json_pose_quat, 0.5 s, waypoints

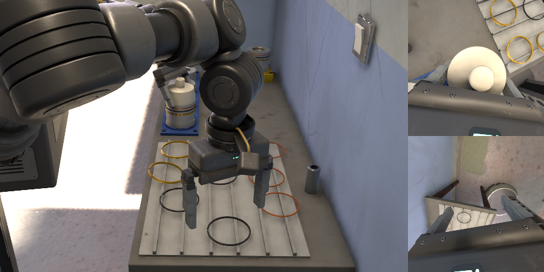R 417 -402 271, 0 0 -100, -97 -26 0, 110. L 468 420 99, 34 -38 -86, -74 -67 0, 99. Base. Camera 270 -943 700, 18 86 -47, 98 -19 2
{"right": {"position": [0.417, -0.402, 0.271], "rotation": [0.000, 0.794, -0.608, 0.001], "gripper": 0.110}, "left": {"position": [0.468, 0.420, 0.099], "rotation": [0.107, 0.882, -0.391, 0.241], "gripper": 0.099}, "base": [0.000, 0.000, 0.000]}

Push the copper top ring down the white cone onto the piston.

{"right": {"position": [0.418, -0.402, 0.271]}, "left": {"position": [0.469, 0.420, 0.099], "gripper": 0.109}}
